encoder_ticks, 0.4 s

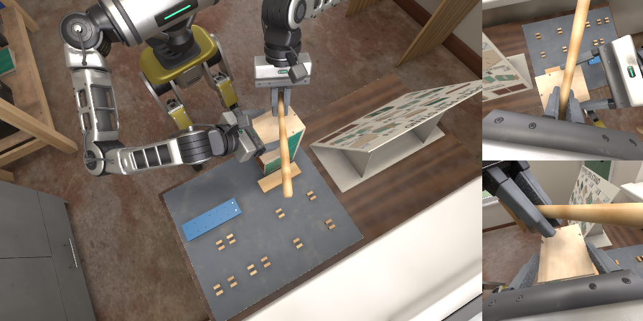R joints 58 28 -48 99 -85 63 -32, 467 34 253, 6 88 -48, 100 -7 -1, 86. L joints 98 32 -74 105 -94 91 40, 463 62 303, 34 -19 -92, -55 -84 -2, 12. Torso joints 389. Base. Camera 686 -160 806, -32 15 -94, 56 83 -6
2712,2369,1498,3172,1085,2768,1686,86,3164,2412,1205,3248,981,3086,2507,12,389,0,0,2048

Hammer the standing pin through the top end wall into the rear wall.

2709,2368,1497,3170,1081,2766,1682,78,3123,2427,1186,3276,938,3049,2513,0,389,0,0,2048
